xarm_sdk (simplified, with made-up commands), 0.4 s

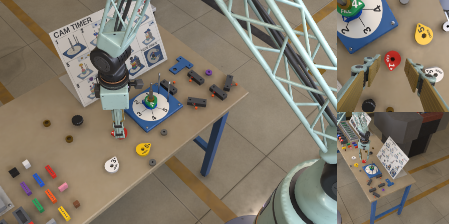R 664 211 862, 0 -1 -100, -78 62 0, 62. Camera 85 585 1860, 41 -43 -80, -68 -73 5
arm.set_servo_cartesian([663.5, 210.8, 862.1, -179.9, -0.3, -128.3])
arm.set_gripper_position(299)

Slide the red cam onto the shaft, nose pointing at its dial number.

arm.set_servo_cartesian([663.6, 210.7, 858.7, -180.0, 0.0, -128.2])
